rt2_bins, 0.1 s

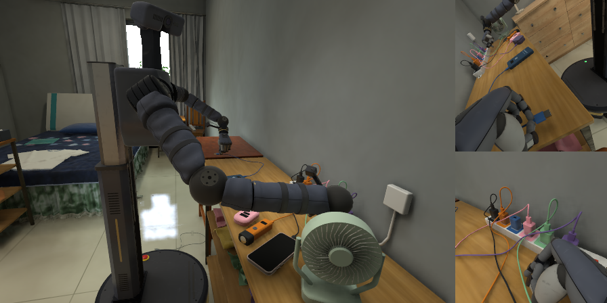R 578 -337 39, -23 57 -79, 92 38 0, 0, tips 21 44 80, 17 48 125, 6 43 75, -10 40 66, -21 35 61. L 372 375 35, -11 -4 -99, -9 100 -3, 0, tips 17 -38 106, 19 -52 108, 7 -45 64, -10 -43 57, -21 -41 51. Base. Camera 182 -942 442, 17 95 -28, 99 -17 3

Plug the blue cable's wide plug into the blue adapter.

0 128 128 128 128 128 128 255 128 128 128 128 128 128 128 128 128 128 128 128 128 128 128 128 128 128 128 128 128 255 128 128 128 128 128 128 128 128 128 128 128 128 128 128 128 128 128 128
